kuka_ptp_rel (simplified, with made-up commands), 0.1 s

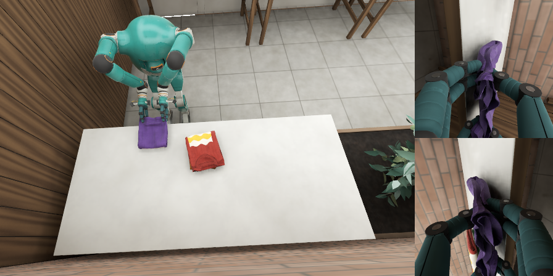R joints 145 24 -138 130 25 -92 -19, 540 -63 843, 95 1 -31, -31 1 -95, 4, tips 0 -9 143, 12 11 145, -12 12 145. L joints 143 28 -136 130 24 -92 -23, 538 65 837, 94 -2 -34, 34 0 94, 4, tips 0 10 144, 12 -11 145, -12 -12 146. Torso joints 356. Base. Camera 1225 346 1963, -43 -1 -90, 5 100 -4

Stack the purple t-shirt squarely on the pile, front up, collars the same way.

R: PTP_REL {A1 0.50, A2 2.74, A3 1.73, A4 0.31, A5 0.86, A6 2.06, A7 -3.31}
R: GRIP(0.0)
L: PTP_REL {A1 0.28, A2 2.69, A3 2.00, A4 0.44, A5 1.05, A6 1.82, A7 -3.12}
L: GRIP(0.0)
